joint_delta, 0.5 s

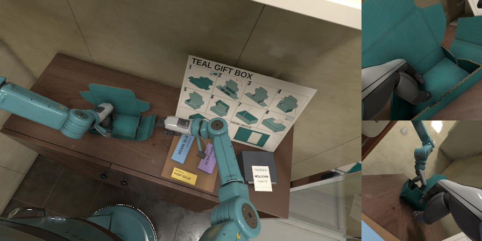R joints 51 30 -55 60 127 -65 -95, 506 -101 57, 1 55 -84, 1 84 55, 13, tips 15 27 124, 15 66 125, 6 43 74. L joints 90 24 -125 102 30 -59 119, 493 97 16, 1 -11 -99, -99 -12 1, 14, tips 15 -27 124, 15 -67 125, 7 -44 74. Torso joints 324. Base. Camera 211 -199 797, 43 5 -90, 28 -96 8

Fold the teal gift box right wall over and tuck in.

R553409473467464465528499t500500500i500500500m500500500 L494496497486508511493488t501490498i502509498m500500497
